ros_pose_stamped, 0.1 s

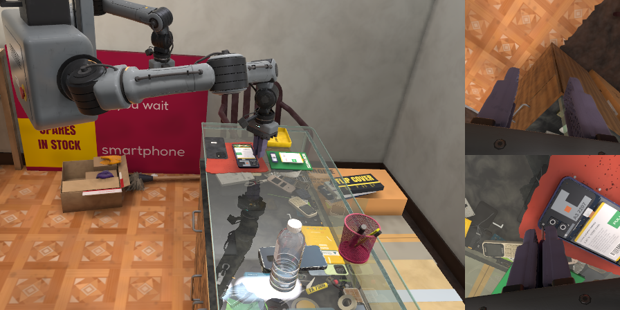R 568 -303 1023, 0 0 -100, -23 97 0, 9. L 472 251 1061, 0 0 -100, 100 0 0, 50. Base. Camera -260 -1246 1723, 52 69 -50, 82 -56 9
right_pose: {position: {x: 0.5679, y: -0.3034, z: 1.0231}, orientation: {x: 0.115, y: -0.993, z: 0.002, w: 0.000}}
right_gripper: {position: 0.0091}
left_pose: {position: {x: 0.4718, y: 0.2505, z: 1.0615}, orientation: {x: -0.706, y: -0.708, z: -0.001, w: 0.001}}
left_gripper: {position: 0.0503}
base: {forward: 0.0000, left: 0.0000, turn_left: 0.000}

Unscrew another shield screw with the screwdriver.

right_pose: {position: {x: 0.5683, y: -0.3020, z: 1.0221}, orientation: {x: -0.120, y: -0.993, z: 0.002, w: 0.001}}
right_gripper: {position: 0.0000}
left_pose: {position: {x: 0.4718, y: 0.2506, z: 1.0613}, orientation: {x: -0.706, y: -0.708, z: 0.000, w: 0.001}}
base: {forward: -0.0001, left: 0.0000, turn_left: 0.000}
